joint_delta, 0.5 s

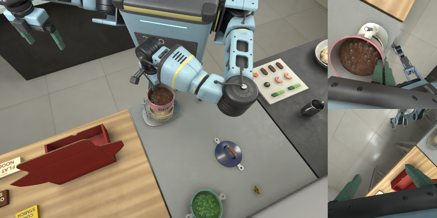R joints 145 79 -90 123 -62 115 -130, 310 -379 339, 0 0 -100, 0 100 0, 110. L joints 106 10 -87 124 91 -94 -107, 272 -11 146, -2 1 -100, -66 -75 0, 3. Torso joints 468. Base. Camera 719 149 817, -46 -12 -88, -24 97 -1

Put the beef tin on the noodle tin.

R499500500500500500500500 L466499444496437530499497
